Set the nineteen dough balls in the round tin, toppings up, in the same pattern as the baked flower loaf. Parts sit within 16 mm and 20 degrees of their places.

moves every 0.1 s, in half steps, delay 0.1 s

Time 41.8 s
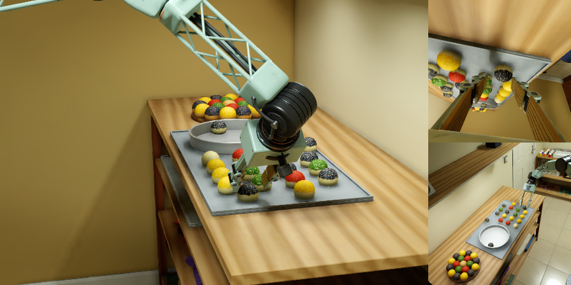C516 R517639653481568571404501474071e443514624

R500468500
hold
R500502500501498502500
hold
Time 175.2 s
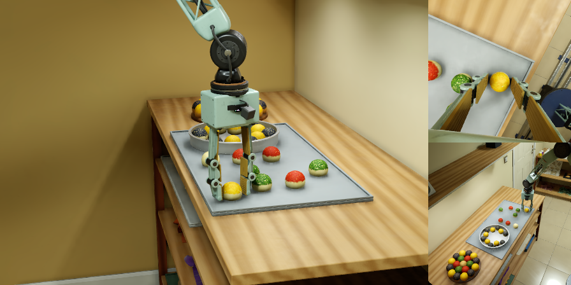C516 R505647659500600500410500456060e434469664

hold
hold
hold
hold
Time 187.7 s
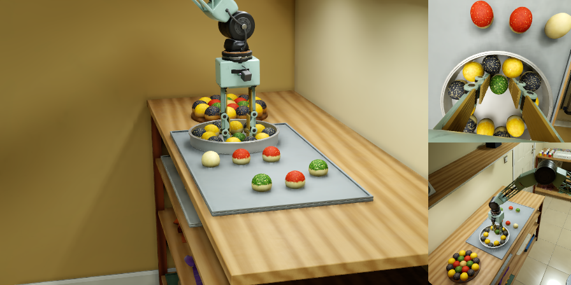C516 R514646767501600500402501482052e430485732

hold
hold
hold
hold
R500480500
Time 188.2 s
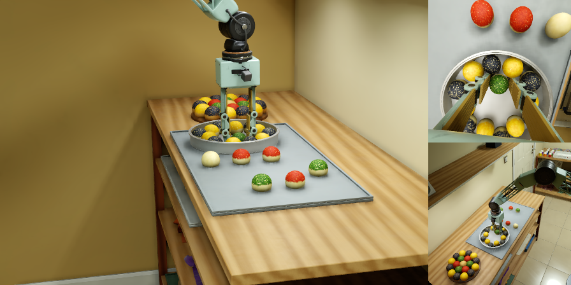C516 R514646768500600500402500481052e430486732

R501462497
R500444489500494500500
R503444475501488502511
R507456448501476502500
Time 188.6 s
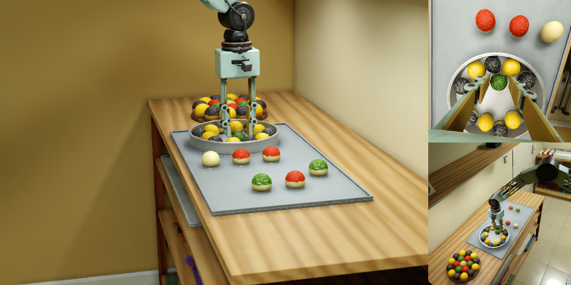C516 R514637766501600500402501478052e428480731

R512476422501466502500
R512490411501464502500
R511492409498464501500
R511492409498462501500
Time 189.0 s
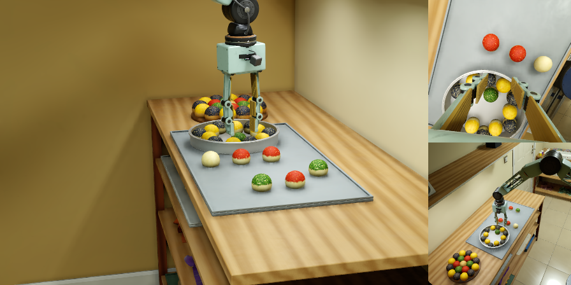C516 R516632749500600501411501455063e429474721

R512494411498462501500
R511496409498464501500
R512496411498464501500
R511498409498464501500
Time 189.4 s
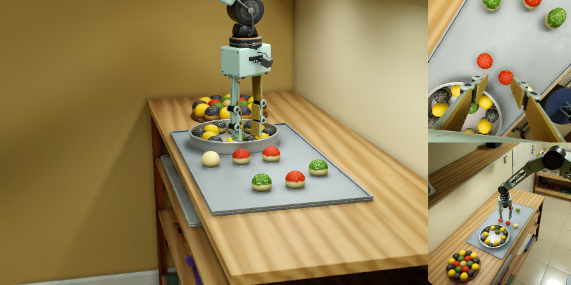C516 R519631732500600501425501434063e431470709

R512500411498464501500
R512500411498464501500
R512500411497462499500
R512502411497462499500
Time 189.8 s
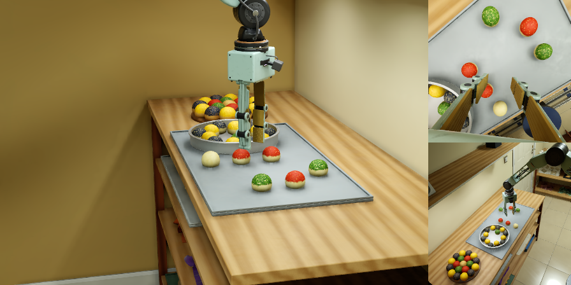C516 R522631710500600501450501414063e433469697

R512500411498464501500
R513502409498464501500
R511506409497464499500
R509508416499464498500
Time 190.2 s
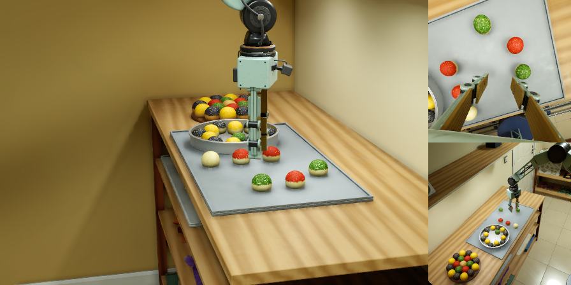C516 R524631690500600501476501403063e435470685

R510510423500468500500
R507512437498476501500
R504512457497482499500
R503506480497490499500
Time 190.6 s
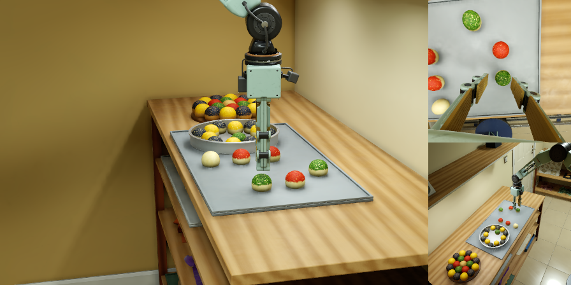C516 R526633674499600501498501400063e436472674

R502500495
hold
hold
R500500500
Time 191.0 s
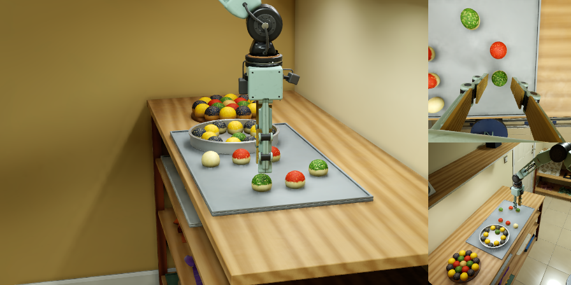C516 R526634673500600501501501400063e437473673

hold
R500514500
R498538501
R498554501
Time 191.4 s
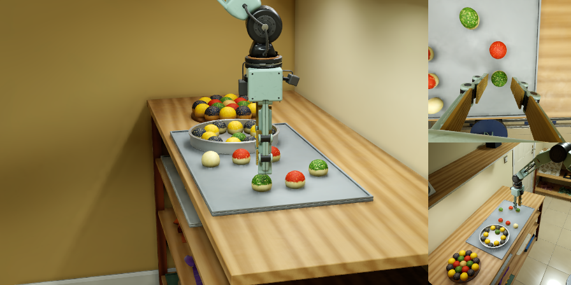C516 R526636673500600500501500400063e437474673

R500552500
R500538500499500498500
R500524500
R498512501499500498482
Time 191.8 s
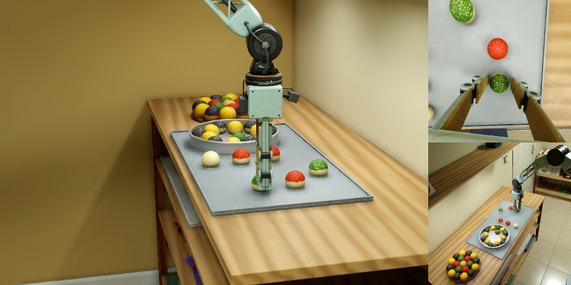C516 R526646673499600500501500400063e440480673

R500506500
hold
hold
hold
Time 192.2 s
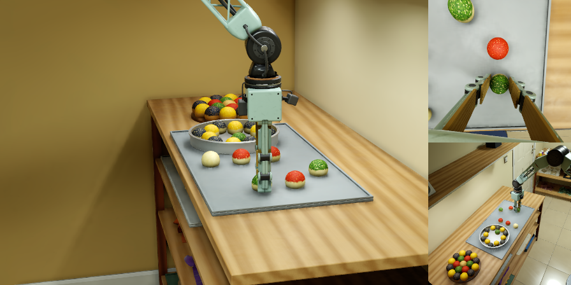C516 R526647673500600500501500400049e440481673

hold
R500500500500500500497
hold
hold
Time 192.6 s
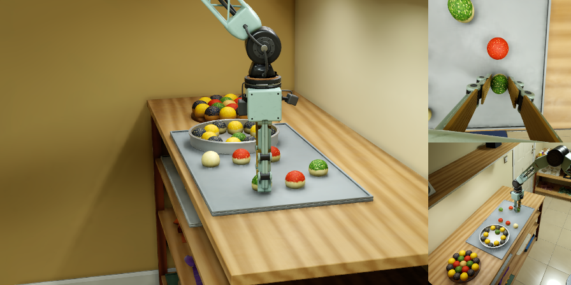C516 R526647673500600500501500400045e440481673

R500482500
R501460502
R499438509500498500500
R497432525501494502500
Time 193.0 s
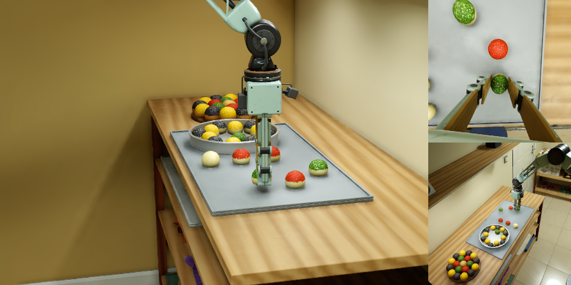C516 R526641673500600500501500400045e439478673

R494448561501484502500
R492470592501476502500
R490488610498474501500
R488490610498474501500
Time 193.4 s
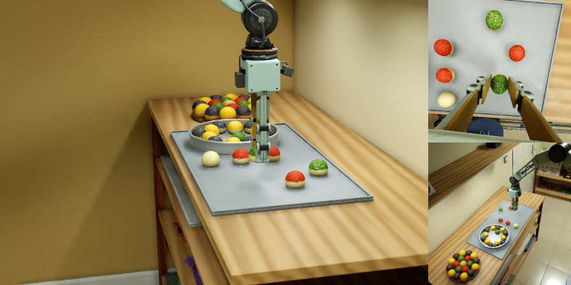C516 R525632688500600500515500401045e435470680

R488490610501474502500
R490492610503474501500
R490494610503474501500
R489494612502474499500
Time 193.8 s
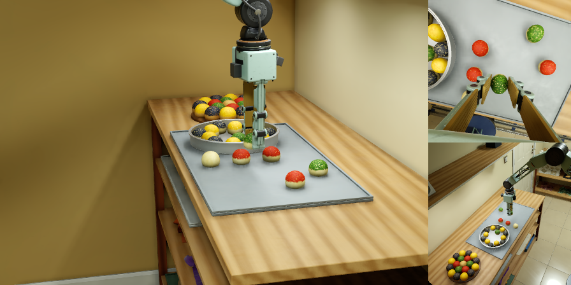C516 R522630713500600499534499406045e433470696

R491496611502476499500
R490496610503476501500
R490498608503474501500
R488500610502474499500
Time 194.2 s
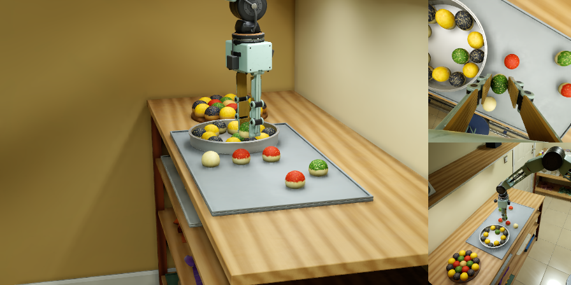C516 R520629737500600499552500414045e431471711

R489500612502474499500
R489500612502474499500
R490502610503474501500
R490502608503474501500
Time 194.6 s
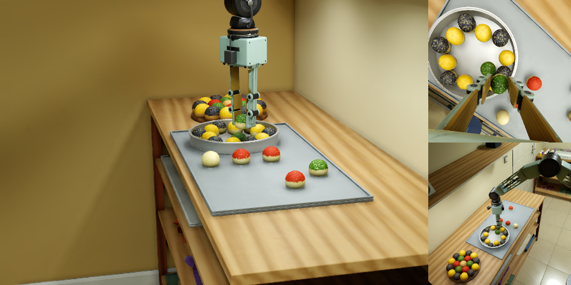C516 R518629759500600499566499425045e428475725

R490506603502476499500
R490508599504478499500
R492510577504482499500
R498512553502486499500
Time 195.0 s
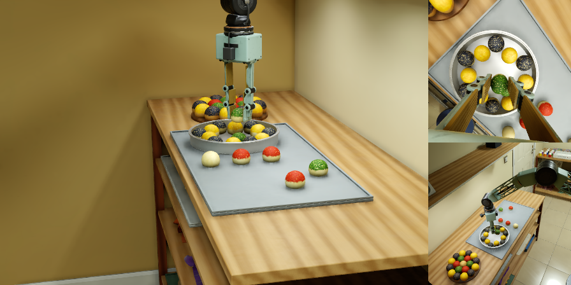C516 R515630784499600499580500440045e426482739

R498506527
hold
hold
hold
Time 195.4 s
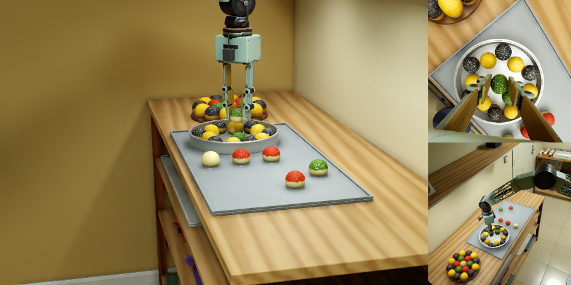C516 R515632789499600499583500444045e425486743

R500500500502500499500
hold
R500510500
R500534500
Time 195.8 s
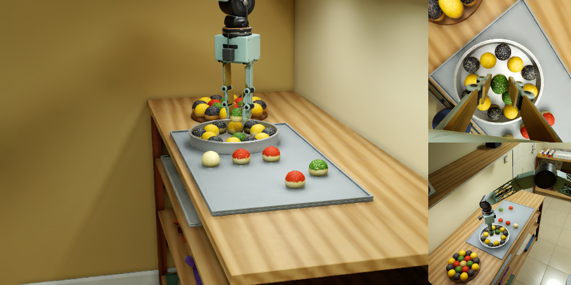C516 R515631789500600500583500444045e425485743

R500552500
R501554502
R501544502
R504532505
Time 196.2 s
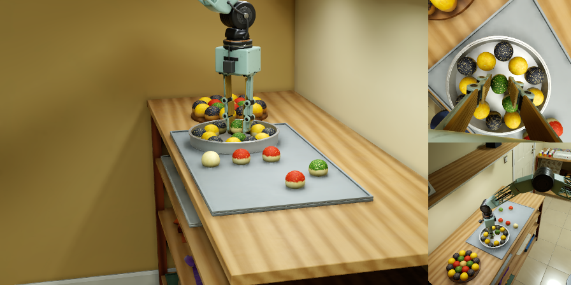C516 R515641789500600500583500444045e427491744

R510518513
R513508523
R518504527
R519500527
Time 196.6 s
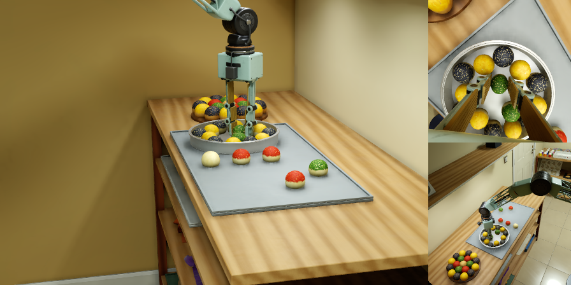C516 R517646792500600500583500444045e429498746

R518500517502508499500
R516502502502522499500
R515500494501530497500
R513502495501534497500
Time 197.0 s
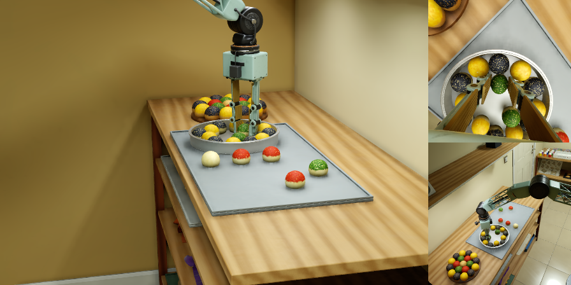C516 R521646795499600500576500435044e430503747

R509502496502526499508
R506500498500512500500
R502500499
hold
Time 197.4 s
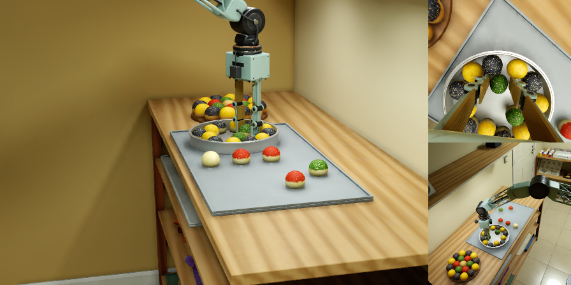C516 R522646794499600500565500424053e431505746

hold
hold
R500482500
R499462498
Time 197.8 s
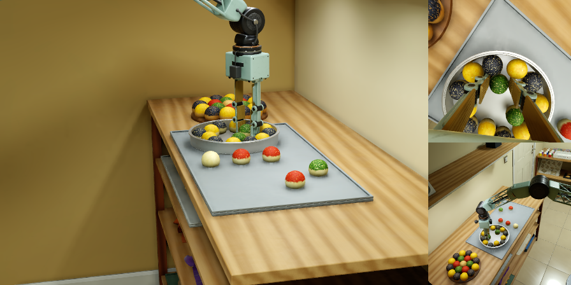C516 R522646794500600500565500424053e431504746

R496444489500504500500
R490440476500508500510
R476454445500516500500
R463470418500524500500
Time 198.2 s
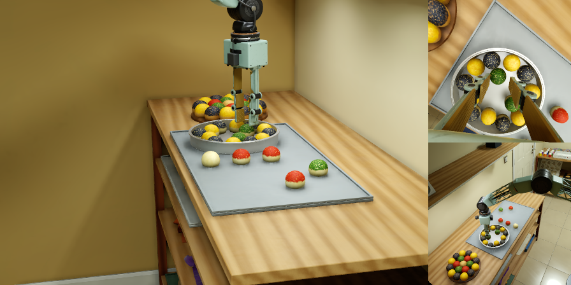C516 R521634790501600500562500421056e429495744

R455484406501526502500
R455490406499526503500
R457494405497528503500
R457496403498528505500
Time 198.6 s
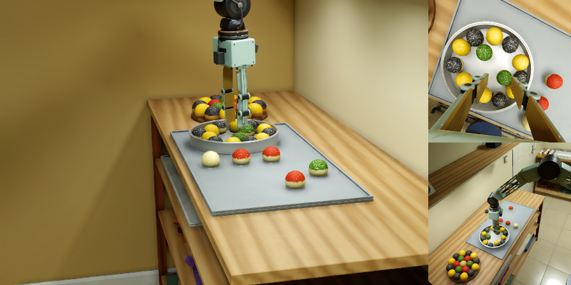C516 R511631770502600501545500411063e425475733

R457496403500528504500
R457500403497528503500
R457502405497526503500
R457504405497526503500
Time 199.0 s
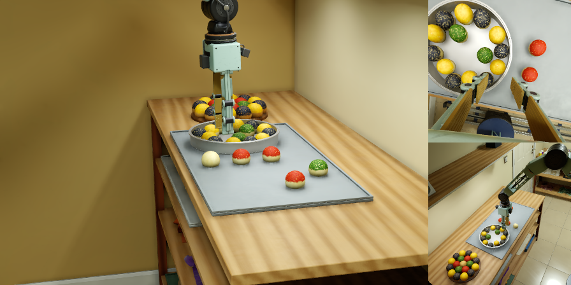C516 R502631749502600501524501403063e423463721

R458508407497526503500
R462510416497524503500
R471514434497518503500
R479512454497514503500
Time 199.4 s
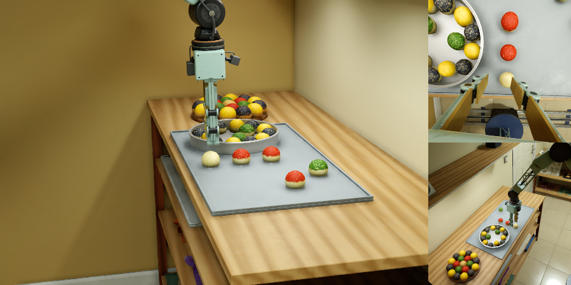C516 R493632729501600501506501400063e421456710

R490508476
hold
hold
hold
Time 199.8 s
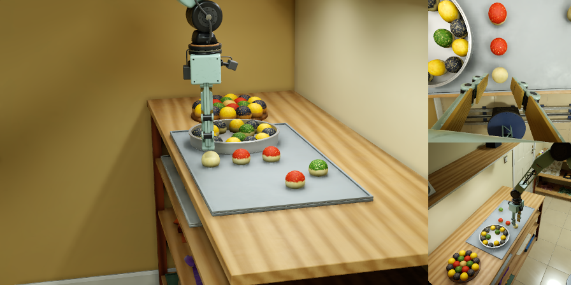C516 R491634725500600500501500400063e422455707

hold
hold
hold
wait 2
R500524500
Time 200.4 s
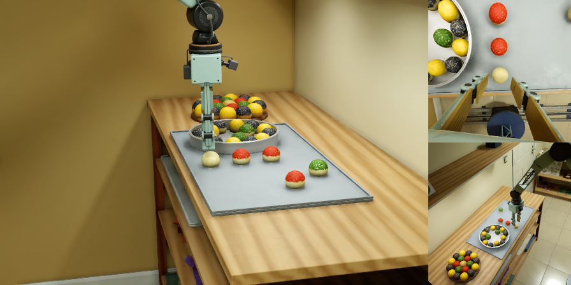C516 R491634725500600500501500400063e422455707

R499550498
R499558498
R499546498
R500528500
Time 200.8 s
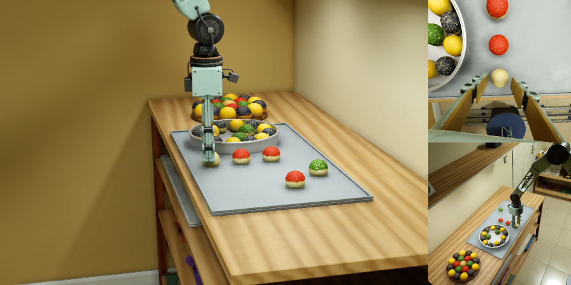C516 R491643725500600500501500400063e426461708

R500518500502500499482
R498508501
hold
R501502502
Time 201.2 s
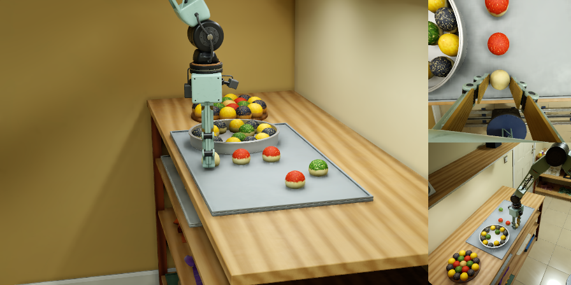C516 R491647725500600501501501400051e428464708

hold
hold
hold
hold
R500484500
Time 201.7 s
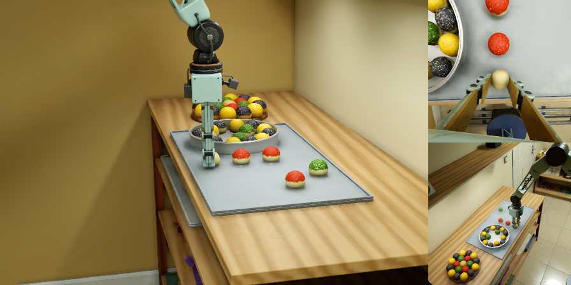C516 R491647725500600501501501400045e428464708

R500464500
R499440503
R503432514
R512444547498502501500
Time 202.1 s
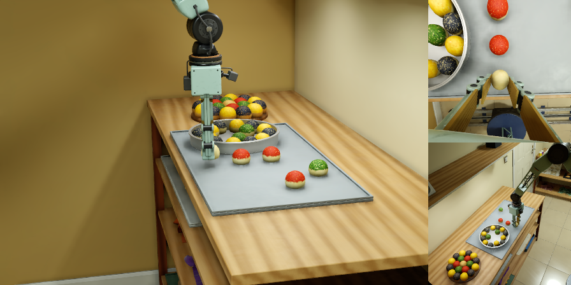C516 R491640725500600501501501400045e424459708

R517464579498504501500
R522480597498504501500
R523486599500504500500
R523490601502504499500
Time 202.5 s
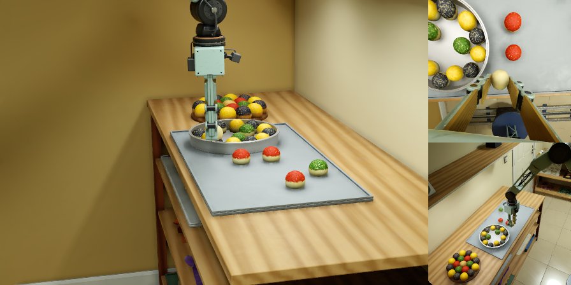C516 R494630740500600500499500400045e420457716

R522496601502504499500
R523496599502504499500
R523500599502504499500
R521506595504504499500
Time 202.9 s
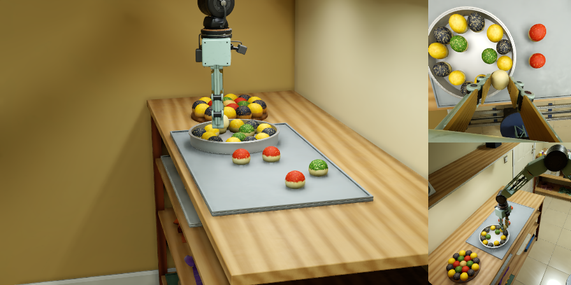C516 R499628762499600499496499400045e420464729

R521508589504504499500
R517512569
R511514548503502497500
R503510525
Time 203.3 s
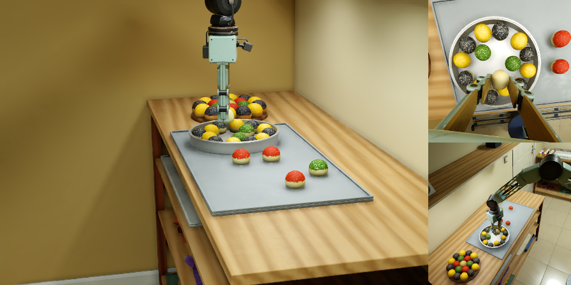C516 R504630781499600499493499400045e421473739

hold
hold
hold
R501522497
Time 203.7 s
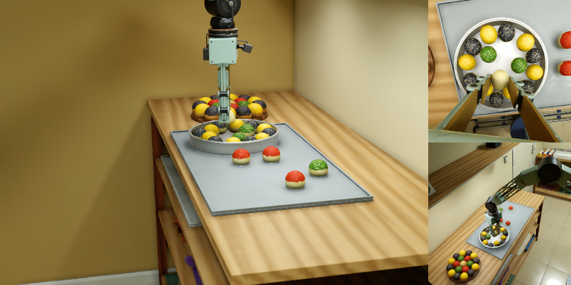C516 R504631784500600500493500400045e421475741

R501544497
R502558499
R500550500
R496538500
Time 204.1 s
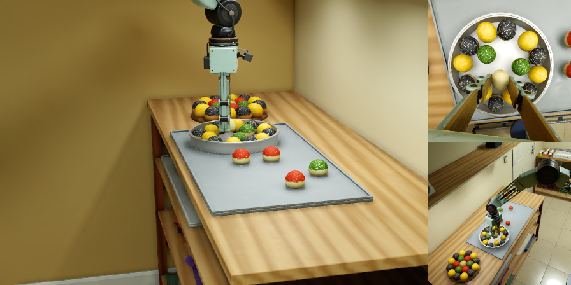C516 R504639783500600500493500400045e423480742

R489526500
R479510502
R469502504
R467500503
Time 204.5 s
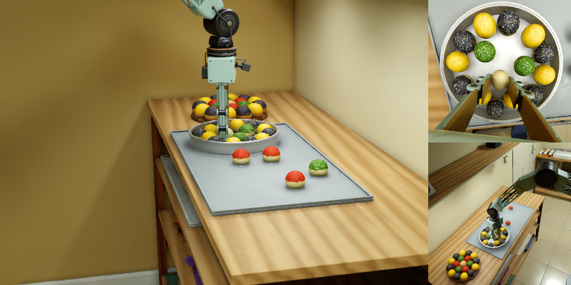C516 R502645784500600500493500400045e424482743

R474500504500502500500
R498500512501516502500
R522498517499530503500
R545500505499534503500
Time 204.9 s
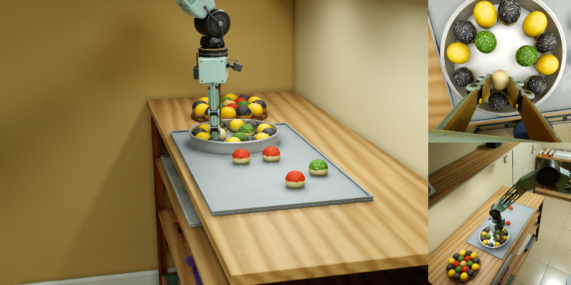C516 R497645785501600501487501401045e422479744

R554502489501530502500
R545502484502518499500
R530504488501506497507
R514502497
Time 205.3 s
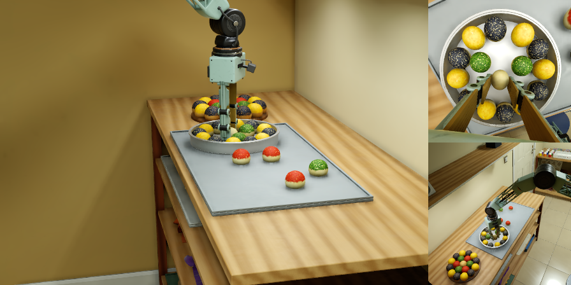C516 R507646784499600500467500406045e426487742

hold
hold
hold
hold
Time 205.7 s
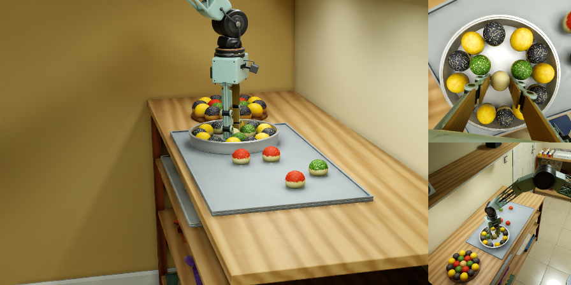C516 R509646784500600500467500406052e427487742

R500480500
R501460497500500500511
R504442488
R503440471
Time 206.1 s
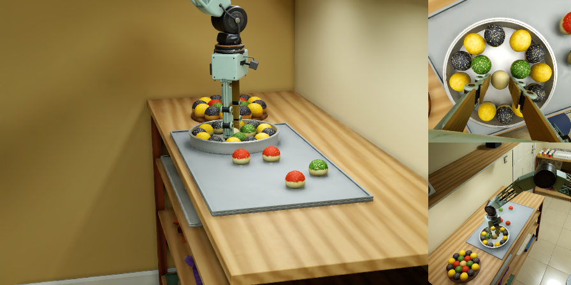C516 R509642783501600500467501406054e426484741

R507452437
R509472406
R514488391
R512492390
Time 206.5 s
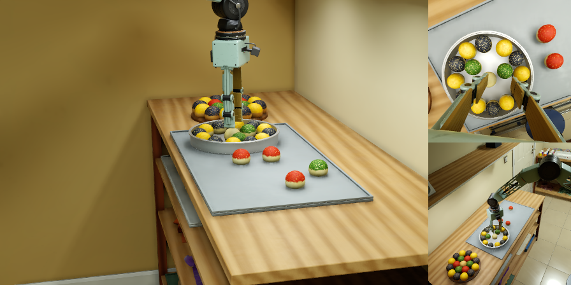C516 R511631771501600500467501406063e425474733

R512494392
R512502392
R514506395
R511508405
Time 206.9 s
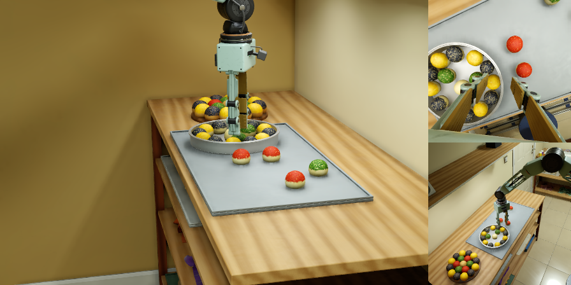C516 R513631747501600501467501406063e428469718

R509512425
R505516448
R503510475
hold
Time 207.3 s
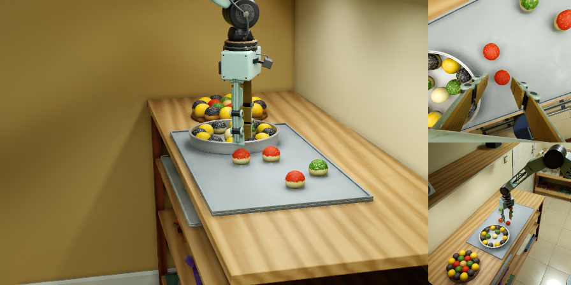C516 R515633730500600501467501406063e431469708

hold
R500500500
R500506500
R500526500
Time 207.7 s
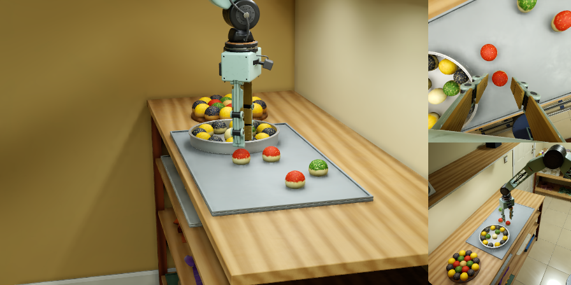C516 R516634729500600500467500406063e431469708

R502548499
R502556499
R500546500
R498530501
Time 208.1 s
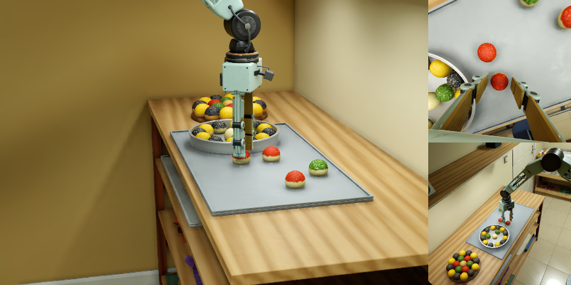C516 R516642729500600500467500406063e434475708

R500518500499500498482
R500506500
R500502500
R500502500
